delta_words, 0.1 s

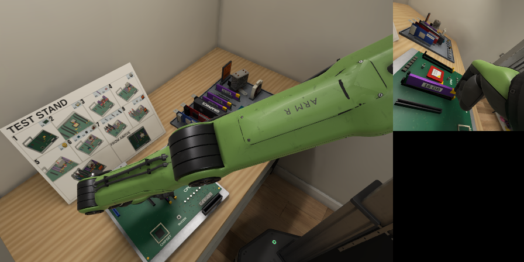R -102 646 282, 25 97 5, 84 -24 49, 0, tips 21 44 81, 17 49 125, 6 44 75, -10 40 66. Base. Camera 730, 0 78 63, 100 0 0

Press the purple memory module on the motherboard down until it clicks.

R right 1 down 4 near 1 tipaway 0t500500499i501499499m500500500r500500501 B500500500
